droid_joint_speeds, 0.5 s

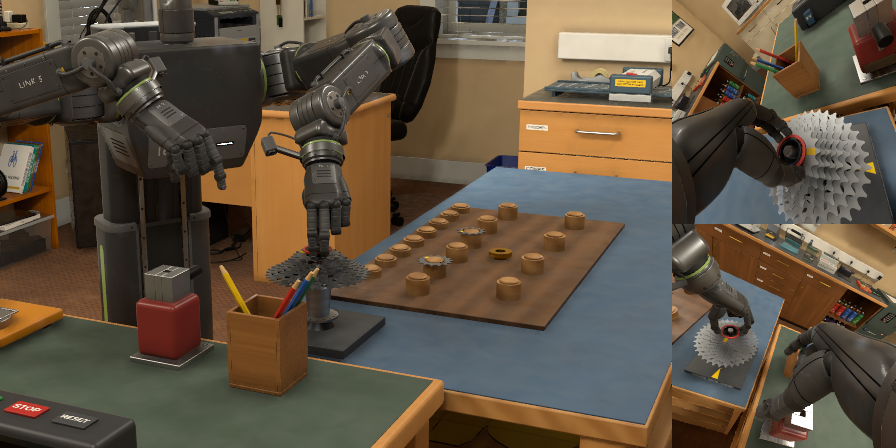R joints 95 56 -77 91 99 -67 19, 575 -210 247, -11 27 -96, 92 39 0, 48, tips 12 -2 105, 12 80 105, 5 37 62, -8 34 55, -18 32 50. L joints 109 9 -117 76 87 -43 46, 621 -50 137, 1 0 -100, -89 46 -1, 38, tips 13 -13 105, 20 -63 106, 5 -64 105, -8 -34 54, -18 -33 49. Torso joints 704. Base. Camera 1859 -799 557, -82 52 -26, 54 84 -1

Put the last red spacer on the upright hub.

[0.00, 0.00, 0.00, 0.01, 0.00, 0.00, 0.00, 0.41, 0.000, 0.000, 0.000, 0.000, 0.000, 0.000, 0.000, 0.000, 0.000, 0.000, 0.000, 0.000, 0.000, 0.000, 0.000, 0.07, 0.02, 0.04, 0.01, 0.06, -0.07, -0.03, 0.42, 0.000, 0.015, 0.000, 0.001, -0.014, 0.000, 0.000, -0.012, 0.000, 0.000, 0.000, 0.000, 0.000, 0.000, 0.000, 0.000, 0.000, 0.000, 0.000]
